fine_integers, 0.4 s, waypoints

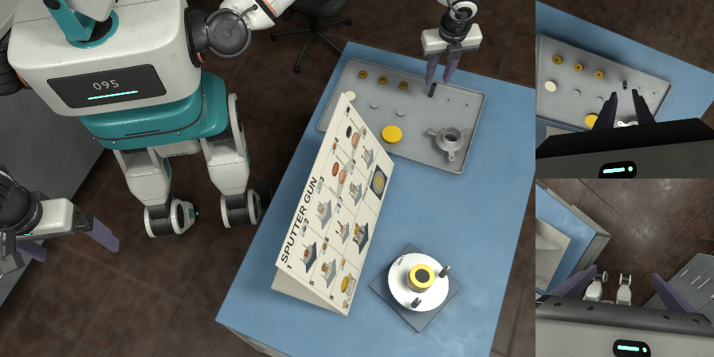R 433 -79 358, 0 0 -100, 0 -100 0, 128. L -15 739 96, 1 0 -100, 2 100 0, 34. Base. Camera 726 337 1127, -44 -6 -89, 9 99 -12
43306,-7927,35774,-31400,4,4,12800,-1491,73950,9641,379,31346,-25,3439,0,0,0

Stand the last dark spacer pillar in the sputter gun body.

43312,-7927,35760,-31413,3,0,12800,-2564,74177,8252,30,31439,24,3439,1,1,-1
